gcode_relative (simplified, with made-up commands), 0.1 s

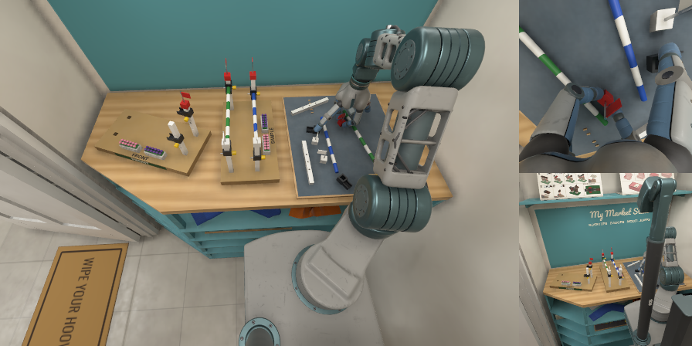R 586 -179 35, 0 0 -100, 93 37 0, 17, tips 0 -18 158, 111 0 148, 0 18 158, -113 0 147. Base. Camera 7 159 673, 50 -3 -87, -5 -100 0

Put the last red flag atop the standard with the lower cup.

G91 G1 X-0.4 Y1.0 Z10.8 A0.0 B0.0 C0.8 S1.8
M100 (ring) 2.2 0.0 1.4
